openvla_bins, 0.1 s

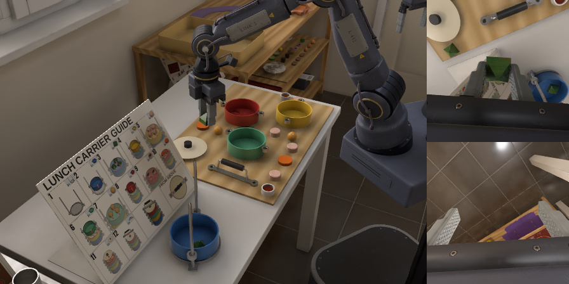R 717 -420 1692, 1 82 58, -88 28 -39, 110. L -17 -67 1284, 1 82 58, 56 48 -68, 32. Base. Camera 918, -1 -82 -58

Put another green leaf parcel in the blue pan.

128 128 128 128 128 128 255 126 136 111 128 119 122 60 128 128 128
